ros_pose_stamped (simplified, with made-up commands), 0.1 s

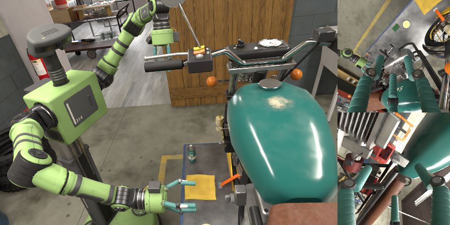R 712 -182 1091, 93 36 -3, -31 85 43, 83. L 471 175 1348, 7 -25 -96, -5 97 -26, 42. Camera 921 -579 1714, -44 71 -55, 89 44 -14
right_pose: {position: {x: 0.7124, y: -0.1823, z: 1.0914}, orientation: {x: 0.027, y: 0.719, z: 0.276, w: 0.638}}
right_gripper: {position: 0.0830}
left_pose: {position: {x: 0.4708, y: 0.1746, z: 1.3483}, orientation: {x: -0.029, y: 0.991, z: -0.129, w: 0.034}}
left_gripper: {position: 0.0416}

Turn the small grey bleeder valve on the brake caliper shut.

right_pose: {position: {x: 0.7000, y: -0.1875, z: 1.0914}, orientation: {x: 0.028, y: 0.718, z: 0.275, w: 0.638}}
right_gripper: {position: 0.1020}
left_pose: {position: {x: 0.5077, y: 0.1591, z: 1.2903}, orientation: {x: -0.048, y: 0.972, z: -0.219, w: 0.071}}
